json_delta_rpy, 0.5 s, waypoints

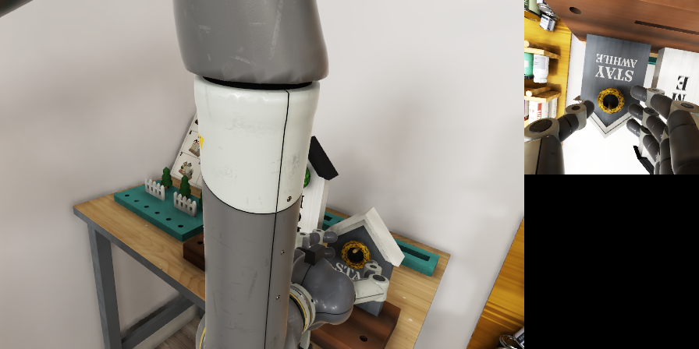R 687 -59 158, 95 25 -18, -27 96 -10, 52, tips 0 -39 176, 30 37 178, 0 37 178, -30 37 178. Base. Camera 272 -315 492, 59 71 -38, 79 -61 8

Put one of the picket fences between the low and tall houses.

{"arm": {"position": {"x": -1.2, "y": 0.4, "z": -0.1}, "rotation": {"roll": 5.4, "pitch": 1.5, "yaw": -1.3}, "grip": 0.35, "thumb": {"thumb_x": 0.0, "thumb_y": -0.3, "thumb_z": 0.0}, "index": {"index_x": 0.0, "index_y": 0.1, "index_z": -0.1}, "middle": {"middle_x": 0.0, "middle_y": -0.2, "middle_z": 0.5}, "ring": {"ring_x": 0.0, "ring_y": 0.1, "ring_z": -0.1}}}
